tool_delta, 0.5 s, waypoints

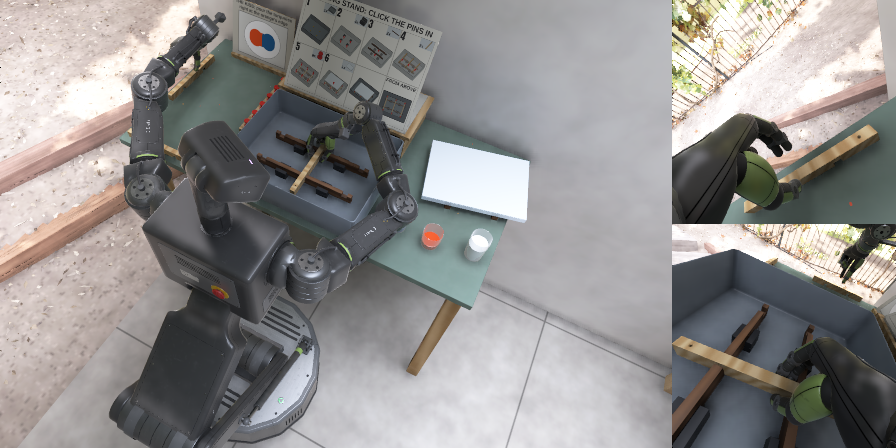R 9 1166 1006, -18 95 -24, -88 -5 48, 12, tips 15 33 124, 24 60 125, 7 60 125, -10 43 56, -22 42 51. L -432 1140 1369, -5 100 2, 88 5 -47, 38, tips 15 -20 124, 24 -73 126, 6 -74 125, -10 -40 66, -21 -39 60. Base. Camera 2002, 5 84 55, 100 -6 0

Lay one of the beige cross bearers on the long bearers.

R499500504500502501488t500510497i499494498m500496499r500500500l501499501 L501500501500501501500t500500500r500500500l501500499 B501499500
